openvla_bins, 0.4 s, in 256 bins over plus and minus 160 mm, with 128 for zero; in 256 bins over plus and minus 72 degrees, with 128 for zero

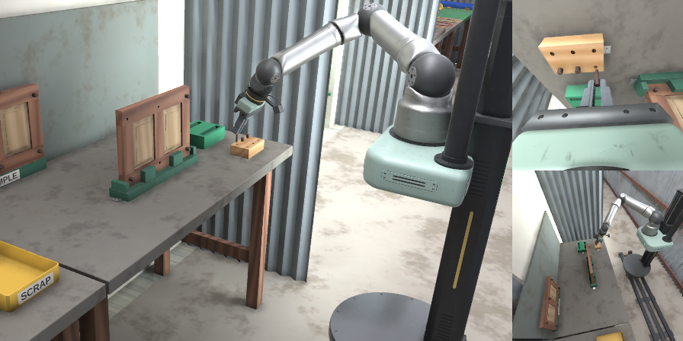R -60 -132 1837, -44 73 52, -43 34 -84, 10. Base. Camera 690, 6 -92 -39

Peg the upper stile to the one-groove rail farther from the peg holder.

100 126 70 162 86 107 0 128 128 128
